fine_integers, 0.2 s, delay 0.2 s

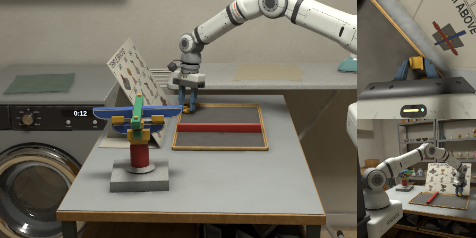R 670 -374 31, 8 11 -99, 80 -59 0, 40. Base. Camera 534 1645 648, 8 -95 -31, -100 -8 -2
67029,-37416,3148,-27460,-13850,-1933,3952,0,0,0

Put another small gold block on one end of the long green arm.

66952,-37422,2980,-27455,-13851,-1928,2552,15,0,0
